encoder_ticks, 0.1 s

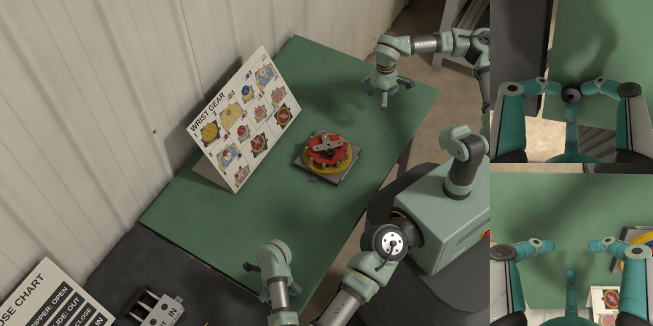R joints 103 40 -95 100 -116 112 121, 500 -199 125, 0 0 -100, 14 99 0, 56, tips 0 -35 137, 31 18 137, -31 18 137. L joints 120 114 -118 140 -140 122 -37, 200 458 6, 0 0 -100, 92 -40 0, 34, tips 0 24 132, 21 -12 132, -22 -13 133. Torso joints 305. Base. Camera -390 770 1676, 51 -24 -82, -56 -82 -11
3224,2500,973,3186,730,3325,3428,56,0,-35,137,31,18,137,-31,18,137,3416,3343,702,3639,454,3438,1624,34,0,24,132,21,-12,132,-22,-13,133,305,0,0,2048

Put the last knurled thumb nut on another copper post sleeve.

3224,2499,973,3186,730,3325,3428,55,0,-36,137,31,18,137,-31,18,137,3416,3344,701,3637,454,3436,1622,9,0,15,132,13,-7,132,-13,-8,133,305,0,0,2048
